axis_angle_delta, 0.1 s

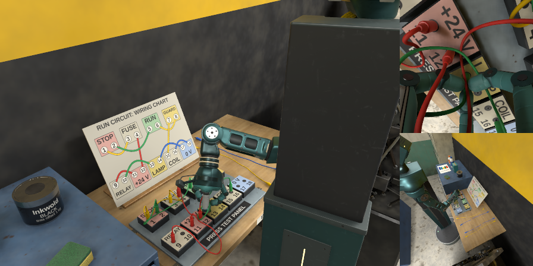R -106 319 57, -1 1 -100, 94 34 -1, 8, tips 0 -12 132, 11 6 132, -11 6 132. Base. Camera -760 -72 757, 74 47 -48, 51 -86 -4

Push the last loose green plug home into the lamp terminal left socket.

position: 0.0 -0.1 -0.8; rotation: -0.90 -0.44 0.00 0.7; gripper: 0.7; thumb: 0.0 1.8 -1.2; index: -2.3 -1.3 -2.1; middle: 2.4 -1.4 -2.1
base: 0.0 0.0 0.0
